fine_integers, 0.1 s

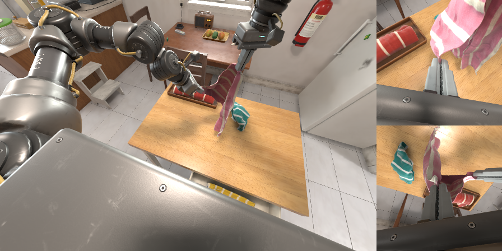R 563 9 1262, 1 10 -99, -60 80 7, 2. L 539 137 1135, 52 -44 -73, -71 -70 -9, 2. Base. Camera 115 26 1521, 50 20 -84, 37 -93 0
56291,871,126202,-9779,29330,1434,225,53933,13723,113516,25144,-11011,10366,181,0,0,0

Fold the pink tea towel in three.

55092,1043,126384,-11217,28953,1464,105,53134,15034,115073,25827,-12030,9377,0,14,0,-1
